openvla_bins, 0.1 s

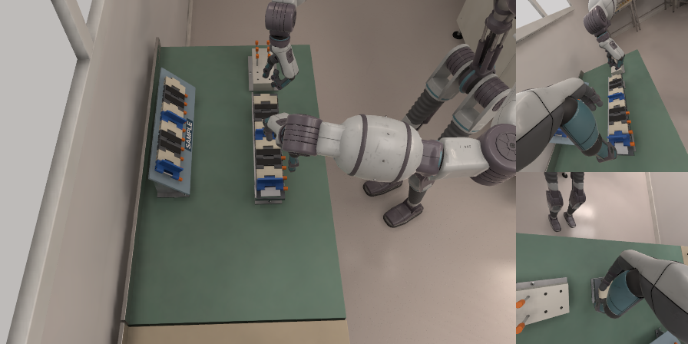R 45 -322 1545, -50 31 81, 66 74 12, 8, tips 22 38 153, 24 78 154, 9 55 93. L 69 -62 1231, -1 53 85, 39 78 -48, 94, tips 21 0 153, 30 -115 155, 6 -115 155. Base. Camera 1282, 1 -53 -85

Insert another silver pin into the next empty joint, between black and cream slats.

124 115 135 123 139 127 20 128 128 128 128 128 128 128 128 128 128 128 128 128 128 128 203 128 128 128 128 128 128 128 128 128 128 128 128
